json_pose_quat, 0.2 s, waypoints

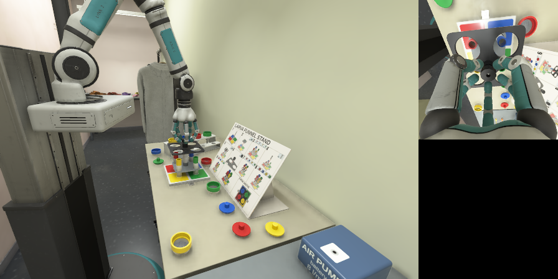R 391 178 183, 0 -1 -100, 73 -68 0, 40, tips 0 -28 146, 26 -8 146, 16 22 146, -17 23 146, -26 -9 146. Base. Camera 442 -684 473, 7 94 -32, 100 -7 2
{"arm": {"position": [0.391, 0.178, 0.183], "rotation": [0.002, 0.917, 0.399, -0.002], "gripper": 0.040, "thumb": [0.000, -0.028, 0.146], "index": [0.026, -0.008, 0.146], "middle": [0.016, 0.022, 0.146], "ring": [-0.017, 0.023, 0.146], "little": [-0.026, -0.009, 0.146]}, "base": [0.000, 0.000, 0.000]}

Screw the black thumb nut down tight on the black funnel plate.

{"arm": {"rotation": [-0.002, 0.804, 0.595, -0.002], "gripper": 0.042, "thumb": [0.000, -0.029, 0.146], "index": [0.027, -0.008, 0.146], "middle": [0.017, 0.024, 0.147], "little": [-0.027, -0.009, 0.147]}}
